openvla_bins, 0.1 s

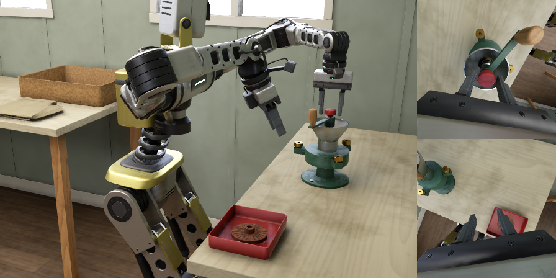R 171 -30 1216, 42 84 36, 16 32 -93, 46. L 373 -86 1499, 0 95 32, -95 -10 31, 44. Base. Camera 1425, 0 -95 -32

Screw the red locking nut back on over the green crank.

128 128 128 128 128 128 106 128 128 128 128 128 128 54 128 128 128
